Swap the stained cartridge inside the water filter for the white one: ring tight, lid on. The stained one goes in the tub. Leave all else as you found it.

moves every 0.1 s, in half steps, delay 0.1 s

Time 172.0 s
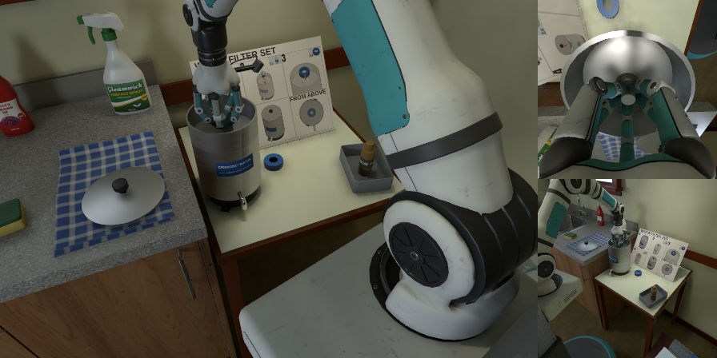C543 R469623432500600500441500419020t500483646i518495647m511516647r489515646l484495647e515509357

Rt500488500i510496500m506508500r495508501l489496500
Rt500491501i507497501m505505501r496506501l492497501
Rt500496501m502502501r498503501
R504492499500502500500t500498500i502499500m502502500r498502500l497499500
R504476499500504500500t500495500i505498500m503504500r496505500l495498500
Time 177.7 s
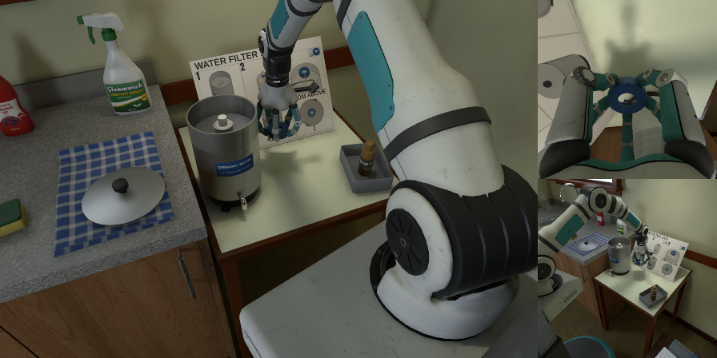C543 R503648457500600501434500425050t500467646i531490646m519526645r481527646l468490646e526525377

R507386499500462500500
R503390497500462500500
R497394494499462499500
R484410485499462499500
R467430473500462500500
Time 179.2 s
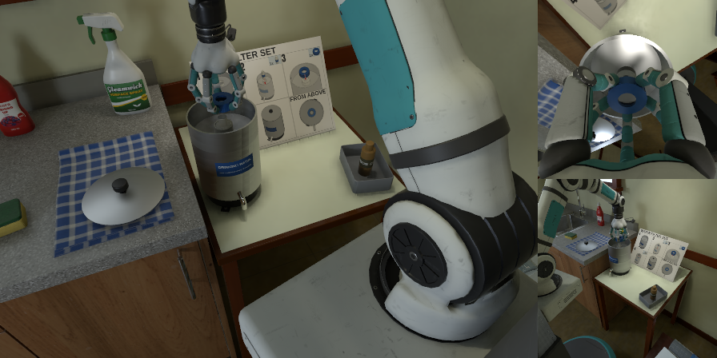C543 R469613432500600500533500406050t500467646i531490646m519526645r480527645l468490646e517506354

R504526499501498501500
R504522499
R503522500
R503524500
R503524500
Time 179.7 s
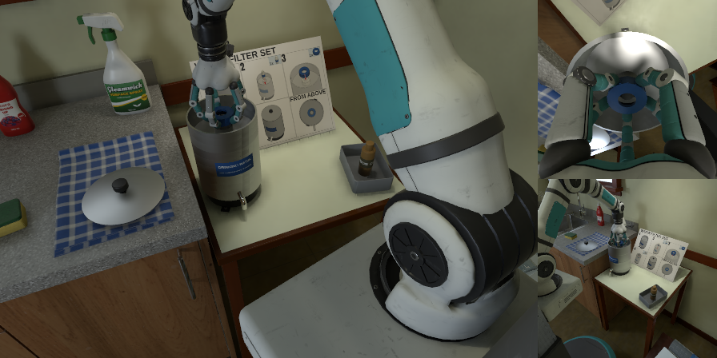C543 R469621432500600500537500407050t500467646i531490646m519526645r480527645l468490646e515508356

R501518499
R503510497
hold
hold
R503504494
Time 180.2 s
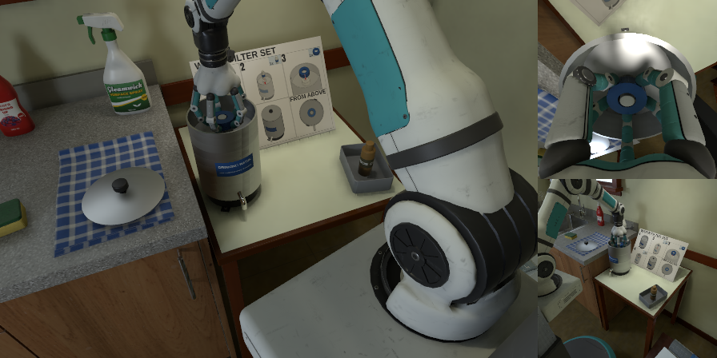C543 R469624432500600500537500407050t500466646i531490646m519526645r481526645l468490646e515509358

R503500492
R503500492
R503496494
hold
R504496496t500531482m476468475r523467475l542511472
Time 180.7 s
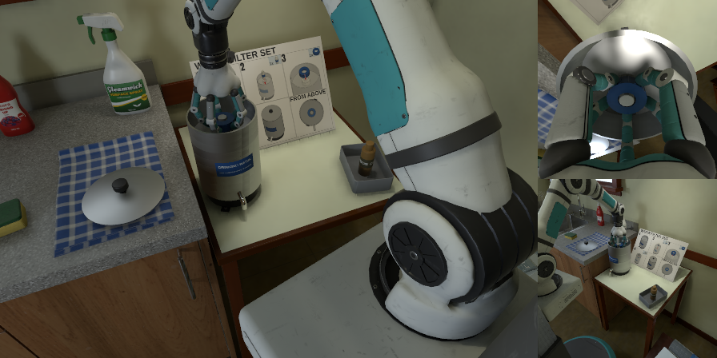C543 R469625432500600500537500407050t500466646i531490646m519526645r481526645l468490646e515509357

R503500497
R501506499
hold
hold
hold
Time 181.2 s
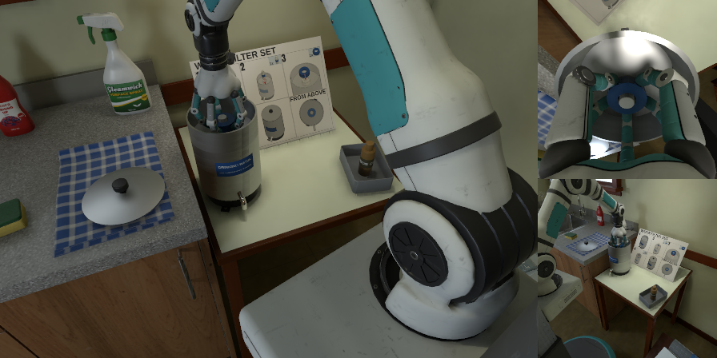C543 R469626432500600501537501407050t500466646i531490646m519526645r480526645l468489646e515509357

R501500499497516500500
R500502500497538500500
R500504500500568500500
R500504500500592500500
R500504500499604499500
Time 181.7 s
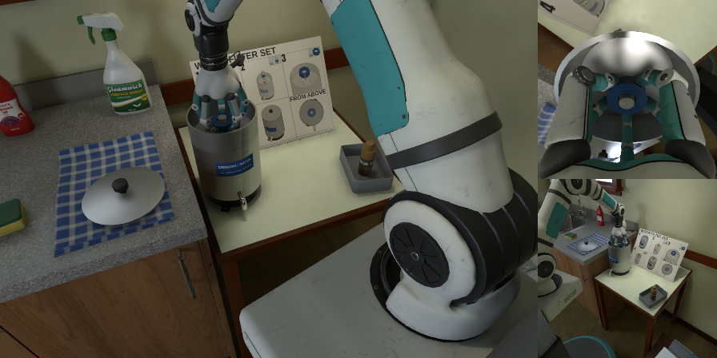C543 R469626432500600501502501400050t500466645i531490646m519526645r481526645l468490646e515509358

R500504500497608500500
R501504499499608501500
R501504499500608500500
R501504499500608500500
R501504499499608501500
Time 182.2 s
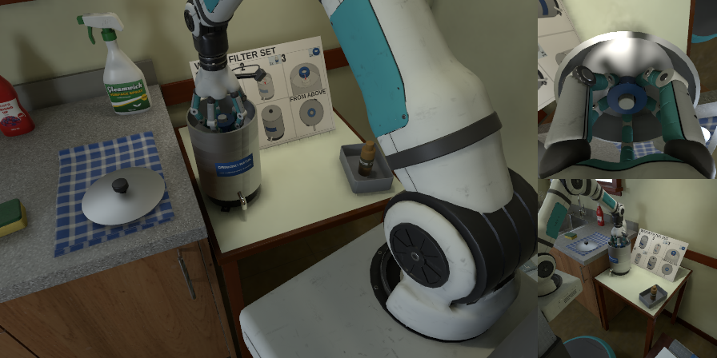C543 R469626432500600500418500442050t500466645i531490646m519526645r481526645l468490646e514510358

R503504500499608501500
R503504500500608500500
R503504500500608500500
R503504500499608501500
R503504500499608501500
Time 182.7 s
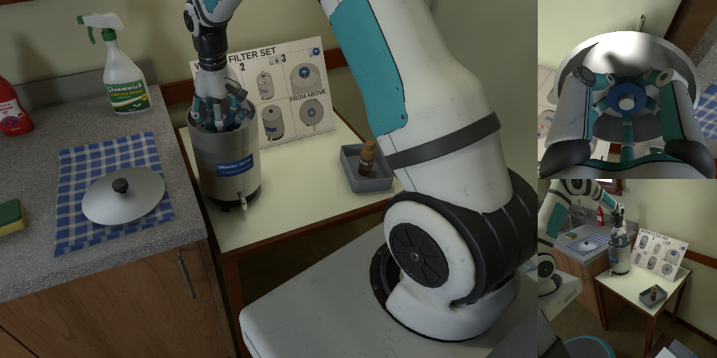C543 R469626432500600500407500536050t500466645i531490646m519526645r481526645l468490646e514510358

R501504499500608500500
R501504499500608500500
R501504499501608501500
R503504500501608501500
R501504499500608500500t500531483i460512473l543510472
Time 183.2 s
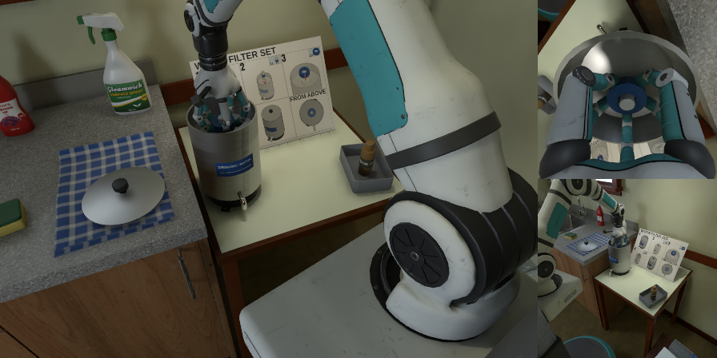C543 R469626432500600500487500599050t500466645i531490646m519526645r480526645l468490646e514510358

R501504499500608500500
R501504499500608500500
R503504497501608501500
R503504497501608501500
R501504499500608500500
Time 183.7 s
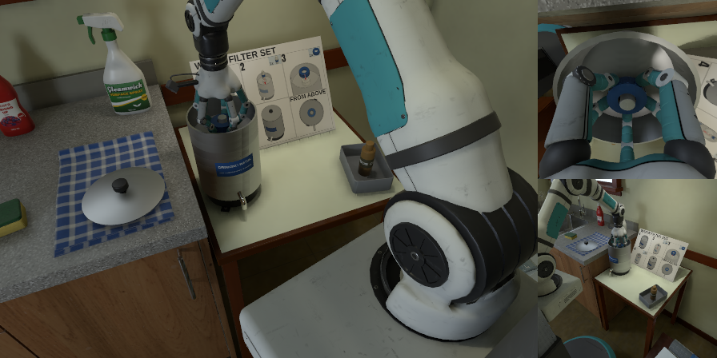C543 R469626432500600500569500573050t500467645i531490645m519526645r480526645l468490646e514510358

R501504499500608500500
R501504499500608500500
R501504499500608500500
R501504499500608500500t500528485i463511477m479470479r522469478l539510476
R501504499501606499500t500513495i481505493m489485493r511484493l520504492
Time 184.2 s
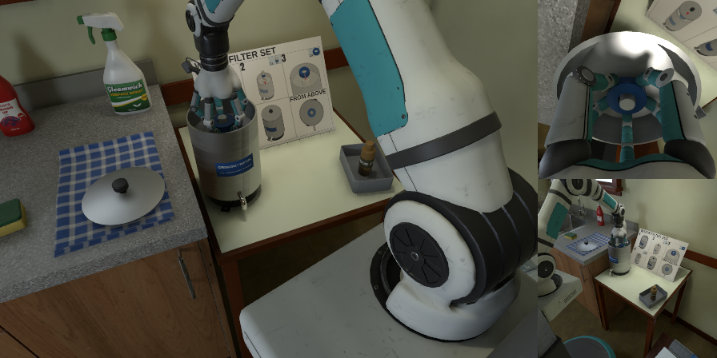C543 R469626432499600500599501484050t500467645i531490645m519526645r480526645l468490646e514510358

R501504499499606499500t500499500i499500500m499500500r500499500l501500500
R501504499500582500500i501500500m500501500r499500500l500499500
R501504499500544500500l500499500
R501504499500516500500t500499500r500500499l500499500
Rt500499500i501500500m500500499r499500500l499499500
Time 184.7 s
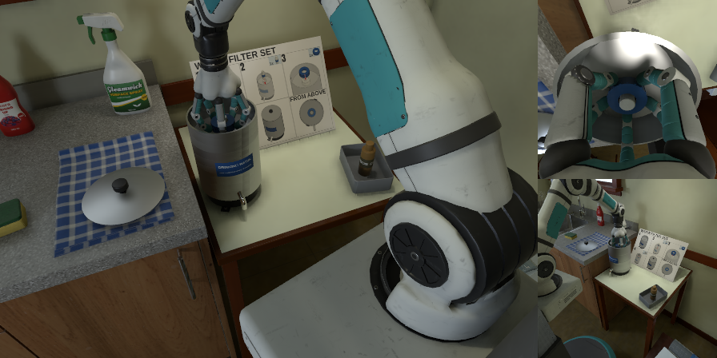C543 R469626432500600500567500426055t500464646i533489646m520529646r479529646l466489646e514510358

R501500499500494500500t500496500i503499500m502502500r498502500l497499500
R501500499500482500500t500497500
R501498499500456500500t500498500
R501498499500422500500i502499500m501501500l498499500
R501496499500400500500t500499500i502499500m501502500r499502500
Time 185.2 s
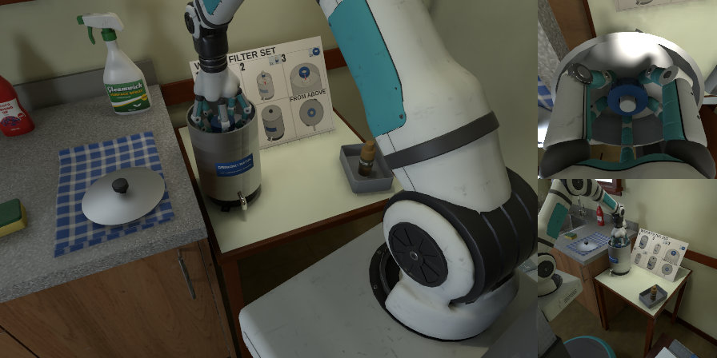C543 R469627432500600500582500443060t500461646i536489646m522530645r477530646l463488646e514510358

R503498500500394500500t500499501m501502501
R503498500501394501500m501502501r499502501
R503498500499392501500t500499501i501500501m501501501l499500500
R504498499499392501500t500499500
R503500500500394500500
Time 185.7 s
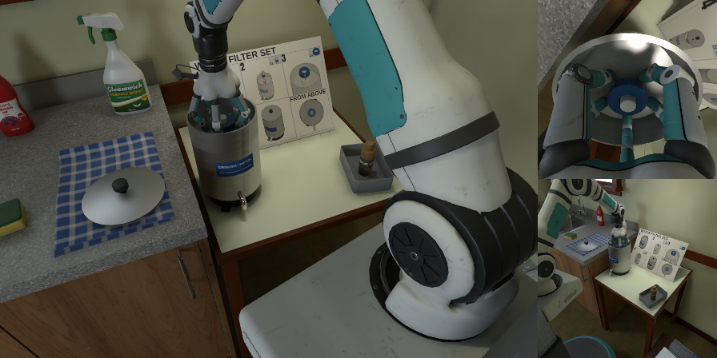C543 R469627432500600499593500536065t500460647i538488647m523533646r476533647l461488646e514510358

R501498499500394500500
R501498499500392500500
R503498500500392500500
R504498499500394500500
R501498499499394501500
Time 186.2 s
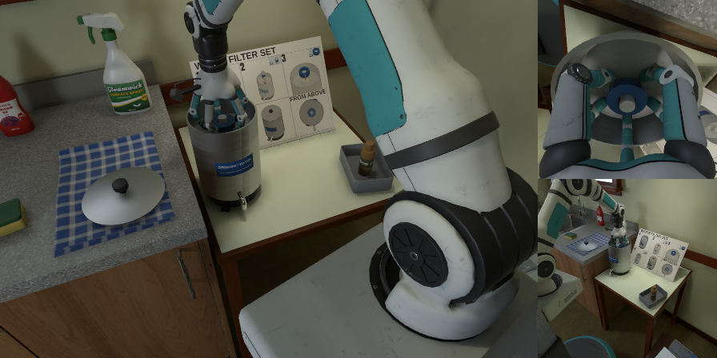C543 R469627432500600500521500598066t500459647i539488647m524533647r476533647l461488647e514510358

R501498499499392501500
R503498500500392500500
R504498499500394500500
R501498499500394500500
R501498499500394500500
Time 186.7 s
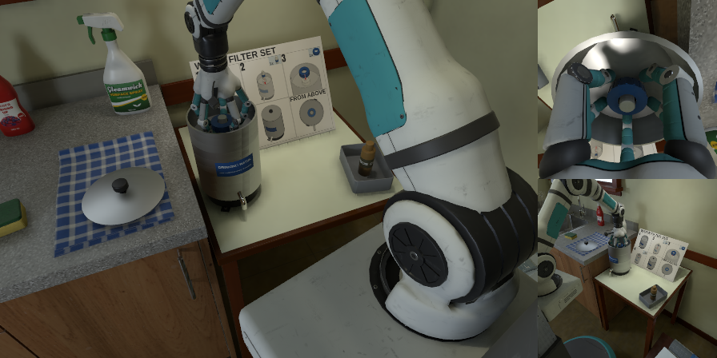C543 R469627432500600500423500564066t500459647i539488647m524533647r476533647l461488647e514510358

R501498499500392500500
R503498500500392500500
R503498500500394500500
R503500500499394501500
R503500497499392501500
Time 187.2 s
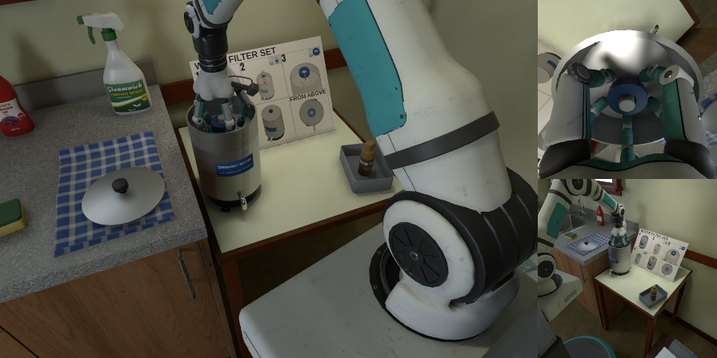C543 R469627432500600500402500481066t500459647i539488647m524533647r476533647l461488647e514510358

R503498497501392501500
R501496499501394501500
R503498500500394500500
R503500500500392500500
R503498500500392500500t500503500i496501500m499498500r502498500l503501500
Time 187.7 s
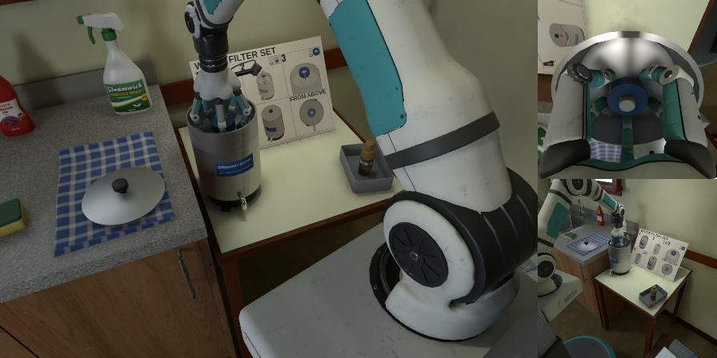C543 R469627432500600500462500408066t500459647i539488647m524533647r476533647l461488647e514510358

R501498499500394500500t500505500i494502500m497496500r503496500l505501500
R501498499500406500500r503496500
R501498499500442500500t500505500i494502500m497496500r503496500l505501500
R503498500501476501500t500505500i498500499m497496500r503496500l505502500
Rt500500501m499498500r503496500
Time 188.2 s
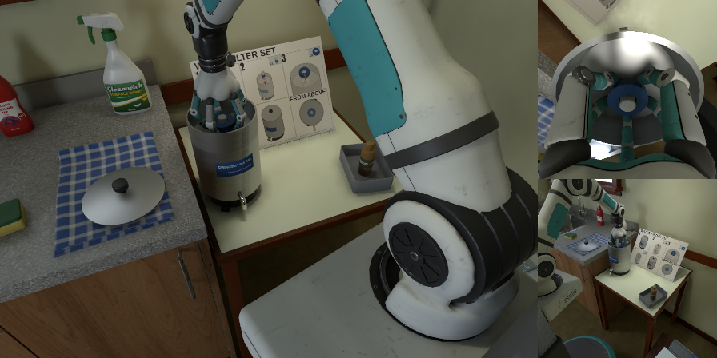C543 R469627432501600500535500406056t500464647i534490648m521529647r479529647l466489647e514510358

Rt500508497i486503495m493490496r507490496l511504496
R501498499500500500500t500520490i470509485m483476486r517476485l527509486
Rt500531483i458513473m475465474r525466473l539513474
Rt500531482i457514471m475465472r526465471l541513472
hold
R501496499500504500500l541512473
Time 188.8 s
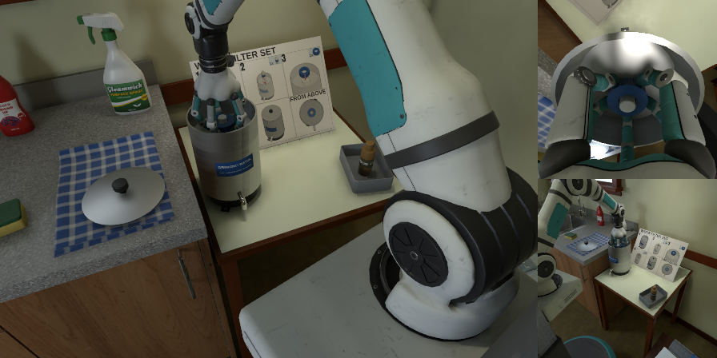C543 R469627432500600500537500407050t500467646i532491646m519527646r480527646l468490646e514510358

R501494499500520500500l541511473
R501492499500542500500
R501492499500572500500
R501492499501594501500
R501492499501604501500
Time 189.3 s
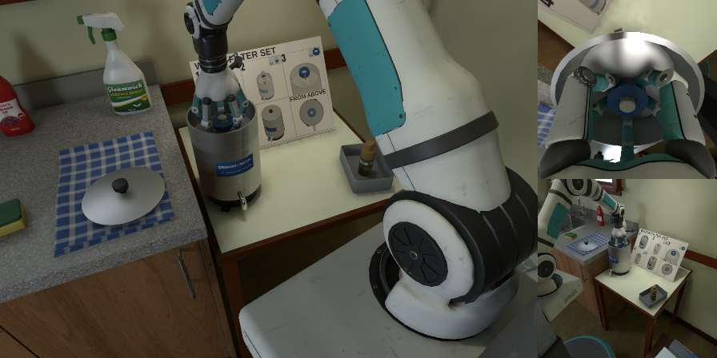C543 R469627432501600500507500400050t500467646i532490646m519527646r481527646l468490646e514510358

R501492499500608500500
R501492499500608500500
R501492499501606501500
R501492499501606501500
R501492499500606500500
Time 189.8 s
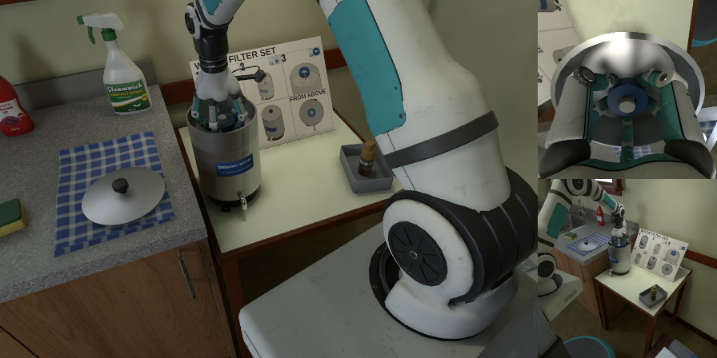C543 R469627432500600500422500438050t500467646i532490646m519527646r481527646l468490646e514510358

R501492499500606500500
R501492499500606500500
R501492499500608500500i459514472r525465472l541510473
R501492499500608500500
R501492499500606500500
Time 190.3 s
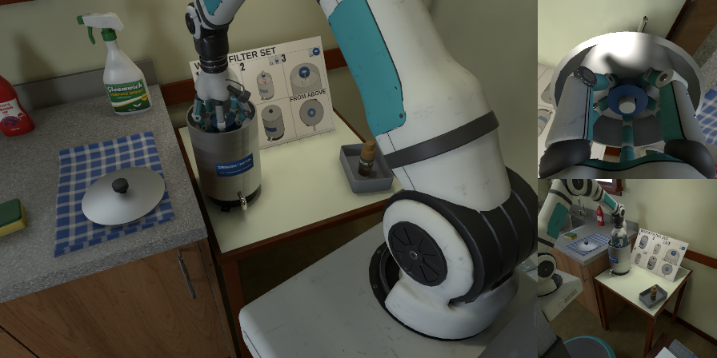C543 R469627432500600499405500531050t500467646i532490646m519527646r481527646l468490646e514510358

R500492500500606500500
R500492500500606500500
R501492499501606499500
R501492499500606500500
R501492499500606500500
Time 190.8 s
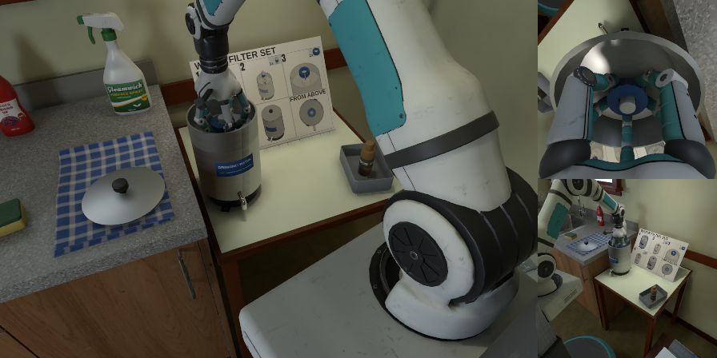C543 R469627432500600500472500596050t500467646i532491646m519527646r480527646l468490646e514510358

R503492500500606500500
R501492499500606500500
R501492499500608500500
R501492499500608500500
R503492500500606500500
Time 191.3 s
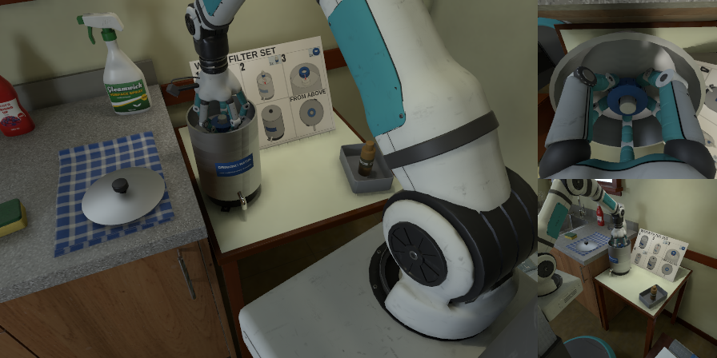C543 R469628432500600500564500576050t500467646i531491646m519527646r480527646l468490646e514510358

R503492500500606500500
R501492499500606500500
R501492499500606500500
R501492499500606500500t500525488i466512480m480470480r522470479l535508480
R501492499500606500500t500510496i486505494m491487494r509487494l515503494
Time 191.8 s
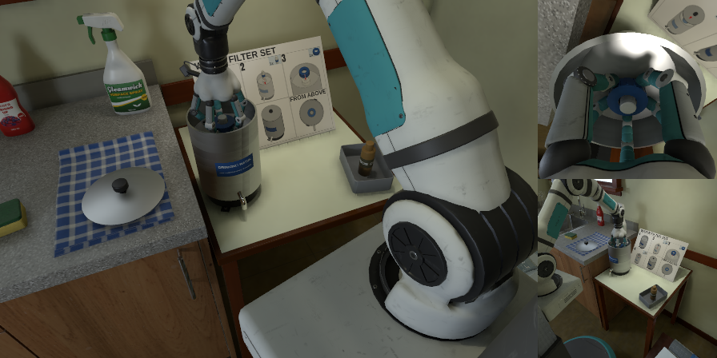C543 R469628432500600500599500489050t500467646i532491646m519527646r480527646l468490646e514510358

R501492499500604500500t500499500i499500500m499500500r500500501l500500501
R501492499500574500500i501500500m500501500r499500500l499500500
R501494499500536500500r500500499
R501496499500512500500t500500499i500500499m500500499r500500499l500500499
Rt500498499i501500499m500501499r499501499l499499499
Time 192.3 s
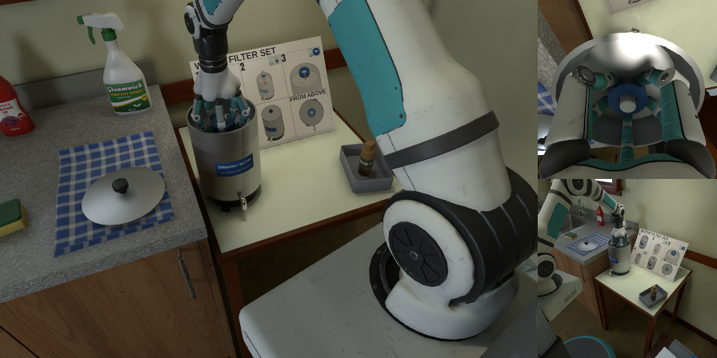C543 R469627432500600500567500426056t500465646i534490647m521530647r479529647l466490647e514510358

R504498499500490500500t500494500i505498499m502503499r497504499l495498499
R504498499500478500500t500494501i506498500m503504500r496504500l495498500
R504498499500448500500t500497501i504498500m503503500r497503500
R501500499500416500500t500499501r499501501
R501500499499398501500m501500500
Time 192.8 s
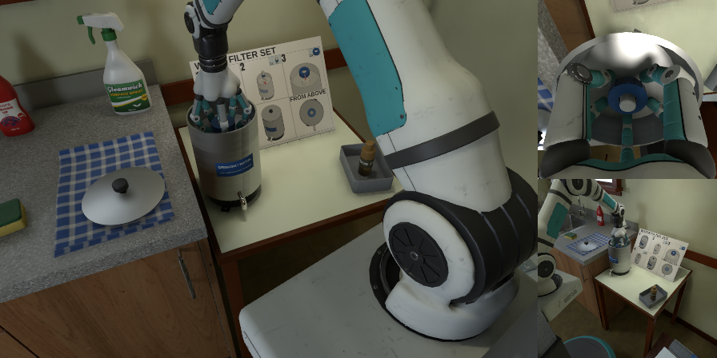C543 R469627432500600500579500439066t500459646i539488646m523533646r476533646l462488646e514510358

R501498499499392501500
R504498499500392500500
R504498499500394500500
R501498499500394500500
R503498500500392500500
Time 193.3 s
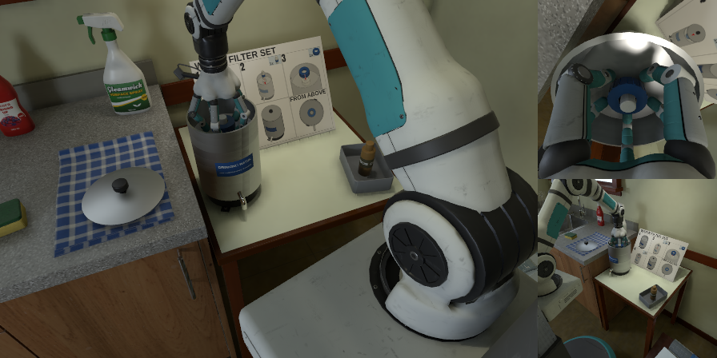C543 R469627432500600500595500530066t500459647i539488646m524533646r476533647l461488646e514510358

R503498500499392501500
R503498500499394501500
R501498499500394500500
R501498499501392501500
R501498499500392500500
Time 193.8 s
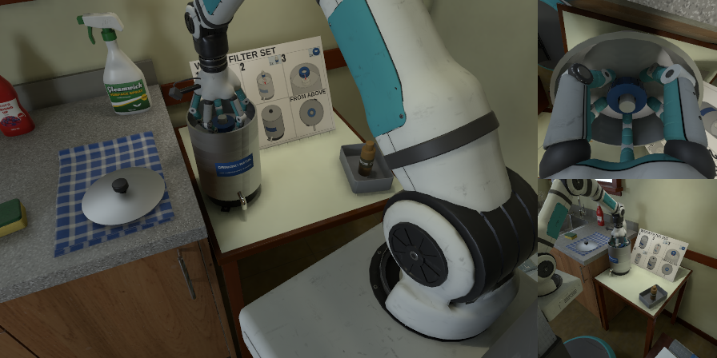C543 R469627432500600500527500596066t500459647i539488646m524533646r476533647l461488646e514510358

R504498499500394500500
R503498500500394500500
R503498500500392500500
R501498499500392500500
R503498497500394500500
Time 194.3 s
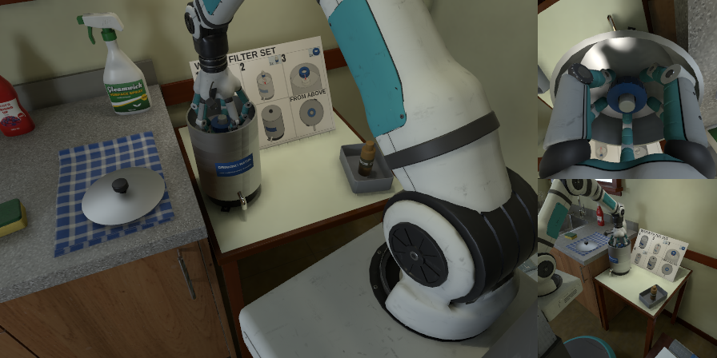C543 R469627432500600500434500575066t500459647i539488646m524533646r476533647l461488646e514510358

R503498497500394500500
R503498500500392500500
R503498500500392500500
R503498500500394500500
R501498499500394500500
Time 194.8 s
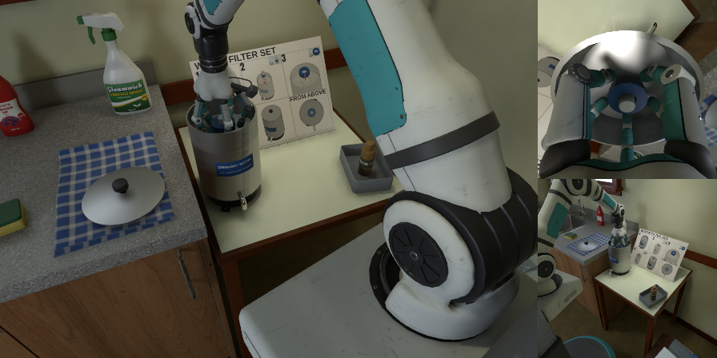C543 R469627432500600500403500477066t500459647i539488646m524533646r476533647l461488646e514510358

R501498499500392500500
R501498499500392500500
R501498499500394500500
R504498499500394500500
R504498499500392500500t500504499i497500500m498498500r503496499l503500500
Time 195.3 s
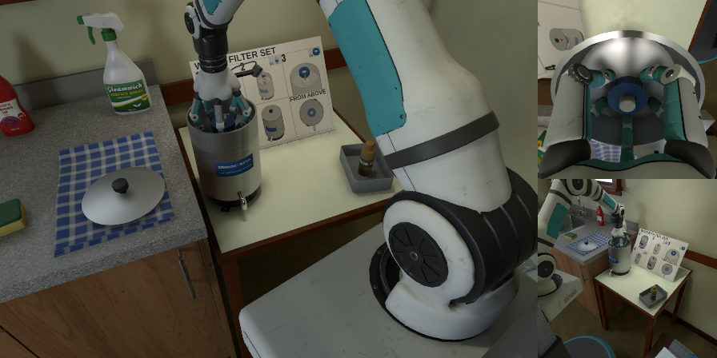C543 R469627432500600500457500410066t500459647i539488646m524533646r476533647l461488646e514510358

R503498500500392500500t500505499i496501500m497497500r504495499l504501500
R501498499500412500500t500505500m497497500
R501498499500450500500t500504500i496501500m498496500r503496500l504501500
R503496500500482500500t500504500i496501500m498496500r503496500l504501500
Rt500499500i496501500m498496500r500501500l504501500
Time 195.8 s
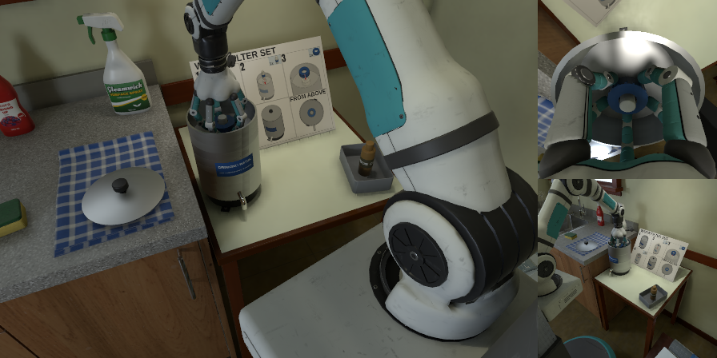C543 R469627432501600500535500406056t500464646i535488646m522530646r479529646l465489646e514510358

R503498500500500503500i499500500m500501500r500501500l504501500
Rt500511496i487504495m492488495r510487494l513504495
R501498499500500500500t500524490i471510485m482475485r520473484l529510485
Rt500533482i459514472m474464472r527463471l541513471
hold
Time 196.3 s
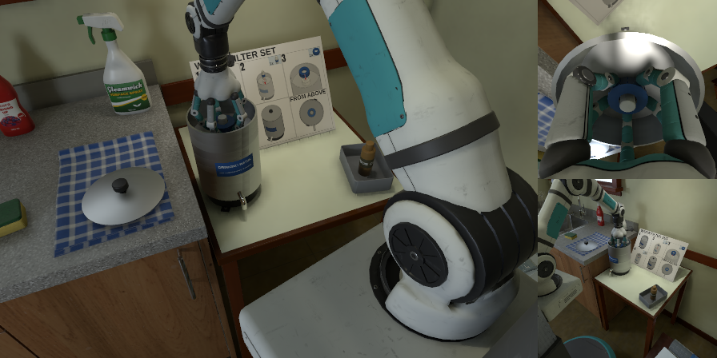C543 R469627432500600500537500407052t500466646i533489646m520528646r480527646l468490646e514510358

R504498499500508500500i460513473l540512473
R503496497500524500500t500530483i460512474r525465472
R501496499500548500500m475466473
R501498499500576500500
R501498499500598500500
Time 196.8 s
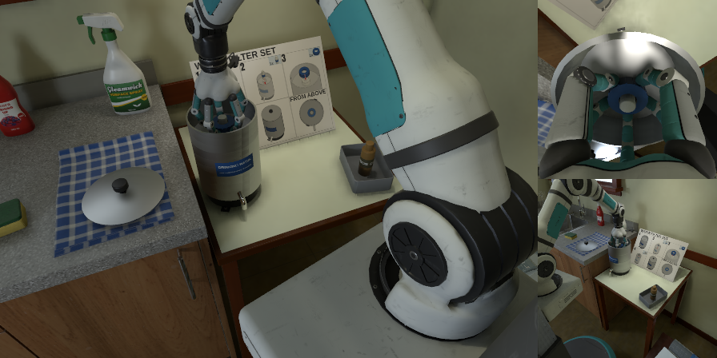C543 R469627432500600500519499402050t500467646i532489645m520527646r481527646l469491645e514510358

R501498499500606500500
R501496499500606500500
R501496499500606500500
R501498499500606500500i461514474r524464472l540510474
R501498499500606500500
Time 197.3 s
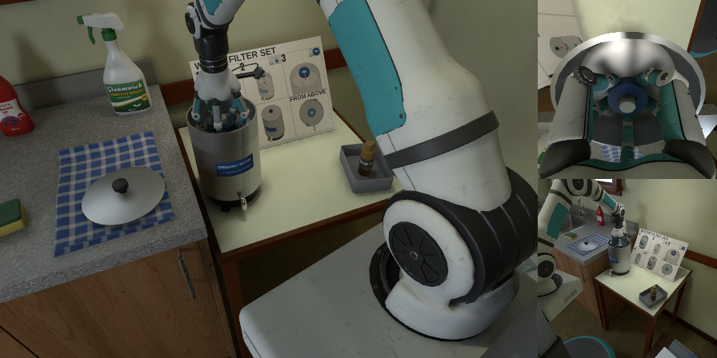C543 R469627432500600499432500427050t500467646i532489645m520527646r481527646l469491645e514510358

R501496499500606500500
R501498499500606500500
R501498499500606500500
R501496499500608500500
R501498499500608500500
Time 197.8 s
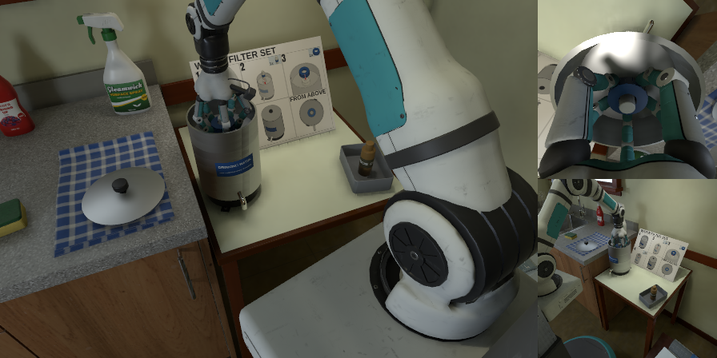C543 R469627432500600500401500515050t500467646i532490645m520527646r481527646l469490646e514510358

R501498499500606500500
R501496499500606500500
R500496500500606500500
R500496500500606500500
R501496499500606500500
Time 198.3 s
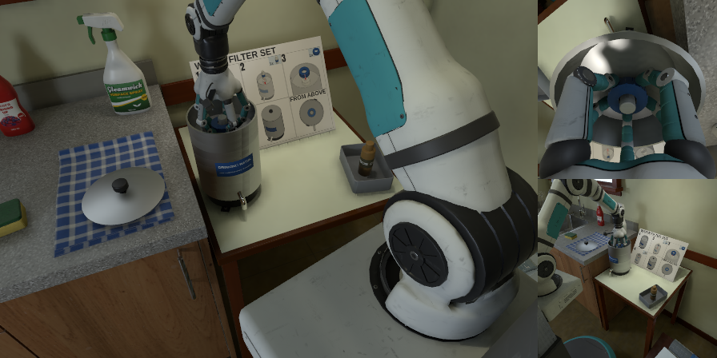C543 R469628432500600500458500591050t500467646i532490645m519527646r480527646l468490646e514510358

R501496499500606500500
R501496499500606500500
R501496499500606500500
R503496500501608501500
R503496500501608501500
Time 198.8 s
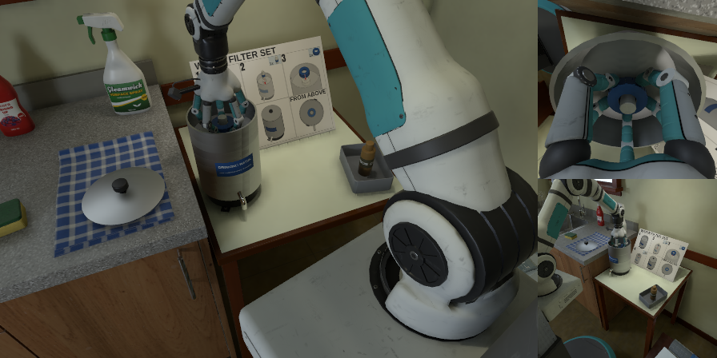C543 R469628432500600500551500586050t500467646i532490645m519527646r480527646l468490646e514510358

R503496500500606500500
R501498499500606500500
R501498499500606500500
R501496499500606500500
R503496500500606500500t500522489i471509484m481475483r519473482l530508484
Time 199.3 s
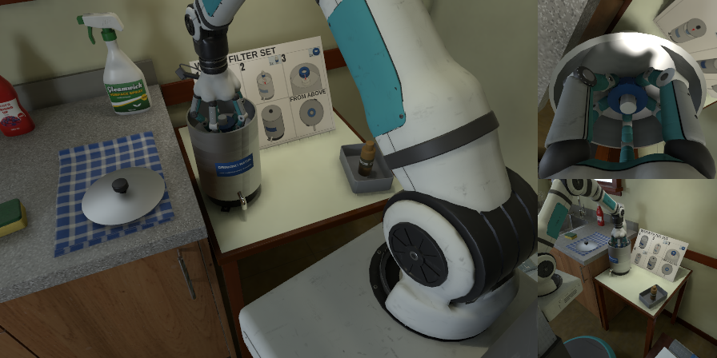C543 R469628432500600500600500505050t500467646i532490645m519527646r480527646l468490646e514510358

R503498500500606500500t500507498i491503497m494492497r506491497l510502497
R501498499501600501500t500499500i500500501m500500501r500500501l500500501
R501498499500566500500i501500500m500501500r500501500l500500499
R501498499500530500500t500500499m500500499r500500499l500500499
Rt500500499i500500499m500500499r500500499l500500499
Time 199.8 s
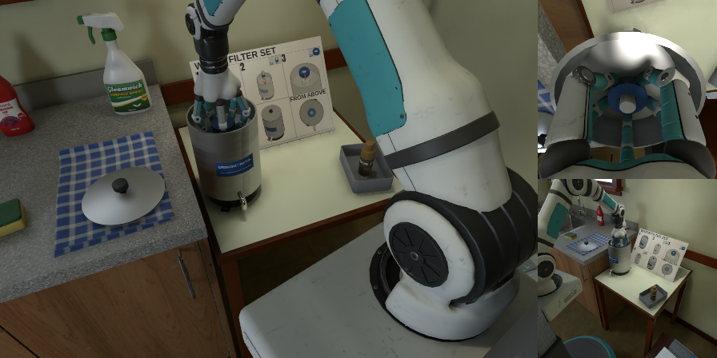C543 R469628432500600500569500427055t500465646i534489647m521529647r479529647l466490647e514510358

Rt500497499i502500499m501502499r498501499l498499499
R503498500500488500500t500496500i504499500m502503500r497502500l497498500
R503498500500474500500i504499500r497503500l497498500
R503498497500448500500i502499500
R503498497500422500500i501499500r499502500l498499500
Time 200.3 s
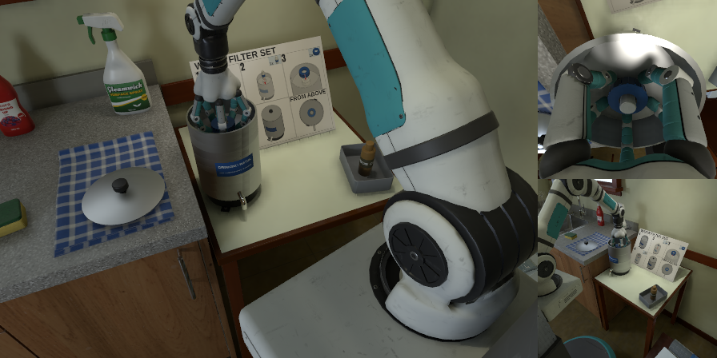C543 R469628432500600500575500434062t500461646i537488646m523532646r477531646l464488646e514511358

R501498499500410500500t500499501i501500501l498500501
R503498500500408500500i501500501m501501501r500501500l498500501
R503498500500408500500t500499501
R503498500499410501500
R503498500499410501500t500499500
